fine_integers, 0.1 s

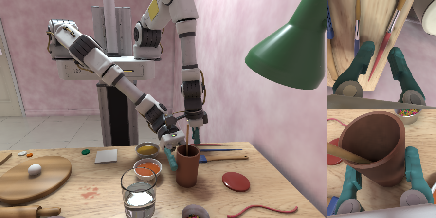R 519 275 57, 82 37 -44, 42 -91 0, 60. L 351 353 36, 0 15 -99, -100 4 0, 20. Camera 956 170 380, -93 9 -35, 9 100 1
51899,27534,5725,-24300,-5286,-15221,6028,35060,35326,3616,-21026,21809,1591,1970

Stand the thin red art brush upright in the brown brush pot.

51884,27551,5700,-24317,-5328,-15215,5034,35065,35323,3612,-21026,21809,1595,1970
